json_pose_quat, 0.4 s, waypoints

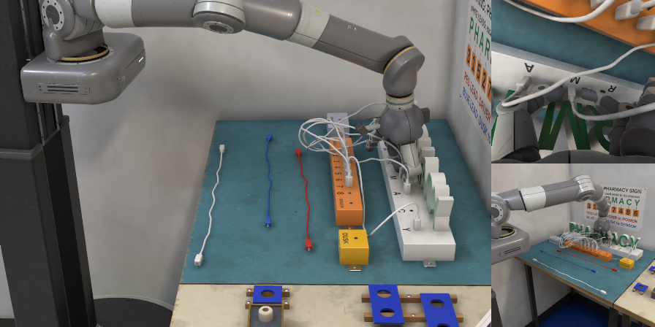R 777 34 848, 7 9 -99, -38 92 6, 25, tips 0 -27 158, 30 125 157, 0 22 160, -30 124 158. Base. Camera 751 -1593 1660, -18 88 -44, 98 19 -3
{"arm": {"position": [0.777, 0.034, 0.848], "rotation": [0.045, -0.194, 0.979, 0.037], "gripper": 0.025, "thumb": [0.000, -0.027, 0.158], "index": [0.030, 0.125, 0.157], "middle": [0.000, 0.022, 0.160], "ring": [-0.030, 0.124, 0.158]}, "base": [0.000, 0.000, 0.000]}

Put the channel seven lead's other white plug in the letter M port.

{"arm": {"position": [0.780, 0.035, 0.863], "rotation": [0.063, -0.192, 0.979, 0.042], "gripper": 0.022, "thumb": [0.000, -0.024, 0.157], "middle": [0.000, 0.021, 0.160], "ring": [-0.030, 0.127, 0.155]}}
